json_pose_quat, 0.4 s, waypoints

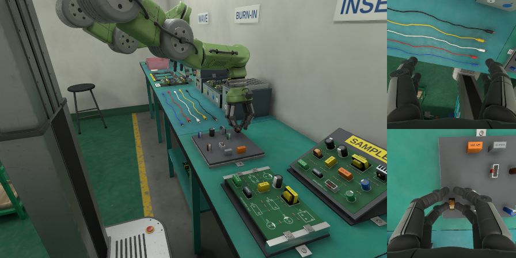R 547 -30 866, 0 -24 -97, -100 0 0, 6, tips 18 -11 146, 18 11 147, -18 13 147, -18 -12 148. L 430 349 1016, -1 0 -100, 18 -98 0, 126, tips 18 74 147, 18 -74 147, -18 -74 147, -18 74 147. Base. Camera 165 -694 1227, 25 86 -44, 96 -29 -3
{"right": {"position": [0.547, -0.030, 0.866], "rotation": [0.087, 0.703, -0.701, 0.085], "gripper": 0.006, "thumb": [0.018, -0.011, 0.146], "index": [0.018, 0.011, 0.147], "middle": [-0.018, 0.013, 0.147], "ring": [-0.018, -0.012, 0.148]}, "left": {"position": [0.430, 0.349, 1.016], "rotation": [0.001, -0.996, -0.090, 0.003], "gripper": 0.126, "thumb": [0.018, 0.074, 0.147], "index": [0.018, -0.074, 0.147], "middle": [-0.018, -0.074, 0.147], "ring": [-0.018, 0.074, 0.147]}, "base": [0.000, 0.000, 0.000]}

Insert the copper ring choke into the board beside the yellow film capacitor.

{"right": {"position": [0.533, -0.068, 0.903], "rotation": [0.088, 0.703, -0.701, 0.085], "index": [0.018, 0.011, 0.146], "middle": [-0.018, 0.009, 0.146], "ring": [-0.018, -0.009, 0.146]}, "left": {"position": [0.429, 0.349, 1.016], "rotation": [0.002, -0.996, -0.090, 0.003]}}
